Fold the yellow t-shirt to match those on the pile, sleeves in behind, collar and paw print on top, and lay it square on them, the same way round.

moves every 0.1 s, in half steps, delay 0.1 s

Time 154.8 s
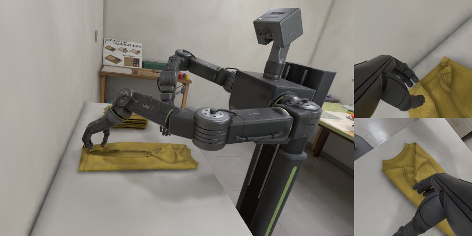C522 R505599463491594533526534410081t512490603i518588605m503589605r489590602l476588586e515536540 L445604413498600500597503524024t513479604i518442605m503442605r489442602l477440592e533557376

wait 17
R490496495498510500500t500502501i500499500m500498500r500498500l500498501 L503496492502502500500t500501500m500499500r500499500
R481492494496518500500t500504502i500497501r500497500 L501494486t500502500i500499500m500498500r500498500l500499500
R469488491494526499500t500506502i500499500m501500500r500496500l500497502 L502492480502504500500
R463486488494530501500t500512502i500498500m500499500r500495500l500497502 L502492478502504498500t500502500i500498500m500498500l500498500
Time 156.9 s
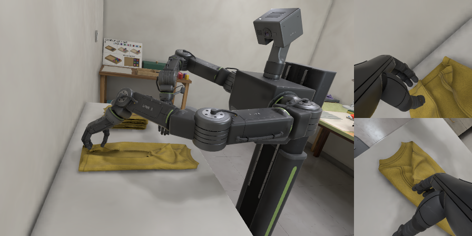C522 R502598463493595532519533407080t513493604i518584606m503588605r490587602l476586587e515536541 L445603412498600500597502523027t512480604i518441605m503441605r489440602l477439592e533557375

R457486485494532501500t500503500i500499499m500495500l500498501 L503492476504506498500
R455486485492532501500t500502499i500500499m500496500r500495500l500497501 L503492476504506498500i500498500m500499500r500499500l500498500e508494483
R452488483492534501500i500502499m500495500r500497500l500497501 L503492476504506498500t500501500
R450488483492536501500t500502500m500495500r500496500l500497501 L503492476504506500500t500501500m500499500r500498500
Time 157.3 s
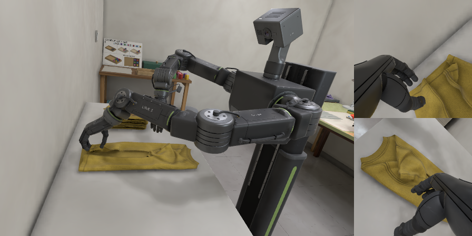C522 R496596460499596529503529404071t513498604i517579607m503584605r490581602l477580590e515536540 L445602409499600502598501520030t512481604i518439605m503439605r489439602l477437592e534556372

R448490480492538501500i500503498r500497500 L505492476504506500500l500499500
R446492480490538501500t500504500i500501498m500495500r500496500l500499500 L502492478504506500500t500501500i500499500
R444494478490538501500t500502500i500507498m500499500r500499500l499503499 L502494480504506500500
R442494478490538501500t500509501i500502500m500498500l499503499e490498479 L502496482504506498500
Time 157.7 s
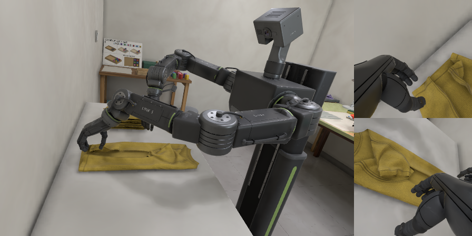C522 R487595457504597524484525404065t513502605i517580606m503578605r490578602l477576591e513536538 L445601405499600504599501516031t512482604i518439605m503439605r489438602l477437592e535556369

R438496475490540501500t500501500i500502499m500498500r500498500l499500500e489498475 L502498482504506498500
R436498473488540503500t500503500i500493500m500495500r500495500l500496501e487498470 L502498484504506500500
R433500471488542503500t500501499i500491499m500495500r500495500 L502498484504506500500
R433502469488542503500t500502500i500490500m500495500r500495500l500496500 L502498484504506500500
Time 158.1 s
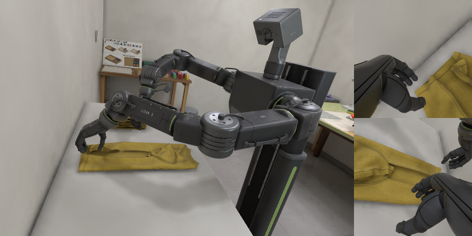C522 R477595453508598517464519409058t513506605i517577606m503574605r490574602l477574592e512536534 L445601403499600506599500513032t512483604i518438605m503439605r489438602l477437592e536557367

R431504467490542503500t500503500i500497500m500496500l500498500 L501500486504508500500
R429506464490540503500t500504500i500496500m500496500r500496500l500497500 L499500486504508500500
R430508462490540503500i500497500m500497500 L499500488504508500500
R430508462490540503500t500503500m500496500r500497500l500497500 L499500490504506500500
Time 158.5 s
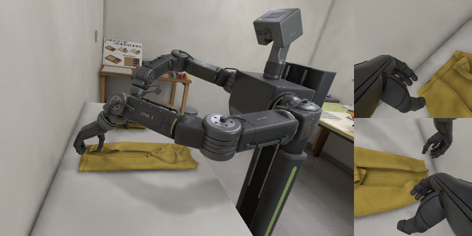C522 R466596448511599510445514418048t513509605i517571606m503570605r490569602l477571592e509537528 L445601401499600509600500509032t512483604i518438605m503439605r489438602l477437592e537558366

R430510462487540505500i501500500m500499500r500498500e482508446 L499500492504506500500
R430510462489540505500t500510499i500496499m500497499r500497500l500497500 L499500492
R432510461489538505500t500501500i500498500m500498500 L499500494
R432512461489538505500t500502500i500495500m500497500r500497500l500498500 L498502496502502502500
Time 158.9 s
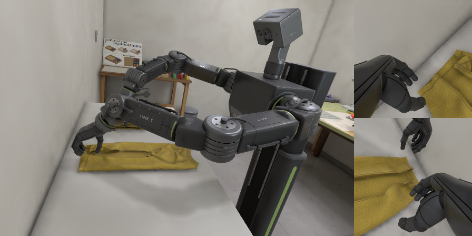C522 R455598442511599502428509431039t513515604i518567605m504566605r490567602l477568592e506538520 L444602400500599510600500507032t512483604i518438605m503439605r489438602l477437592e537558365

R434514461489536505500t500505499m500498500 L496504500
R436520461489534507500t501514497i500493499m500497499r500497500l500498500 L496506500
R438522461491534507500t499500500i500499500m500499500l500498500 L496510502500500502500
R438526459491532507500t500505500i500495500m500497500r500498500l500497500 L496512500500500502500
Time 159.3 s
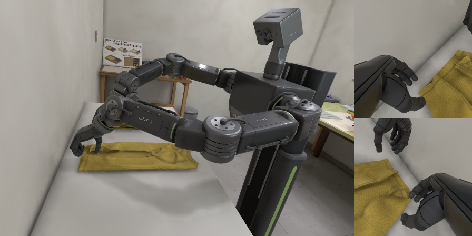C522 R445600435508600495417504445028t513523603i518562605m504564605r490564602l477566592e504541511 L443603399499599511600501506032t512483604i518438605m503439605r489438602l477437592e537559366

R442528460491532507500t499494501i500499500m500499500e494530423 L496514502500500504500
R446528462493528507500t500502500e498532423 L496514502
R463522474495520508500t500496500i500501500m500499500e498524441 L498510502
R479514486e498516460
